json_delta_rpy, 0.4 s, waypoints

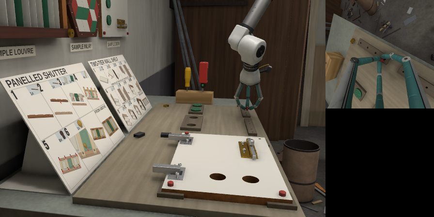R 170 -633 63, -25 -43 -87, 44 75 -50, 7, tips 0 -3 199, 12 5 199, -12 5 199. Base. Camera 890 503 360, -28 -93 -23, -96 29 1

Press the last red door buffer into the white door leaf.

{"arm": {"position": {"x": 0.1, "y": -0.4, "z": -3.0}, "rotation": {"roll": -12.5, "pitch": 7.1, "yaw": -0.8}, "grip": 0.00, "thumb": {"thumb_x": 0.0, "thumb_y": 2.2, "thumb_z": -0.8}, "index": {"index_x": -5.1, "index_y": -2.4, "index_z": -2.2}, "middle": {"middle_x": 5.6, "middle_y": -1.8, "middle_z": -1.7}}, "base": {"forward": 0.1, "left": -0.1, "turn_left": 0.0}}
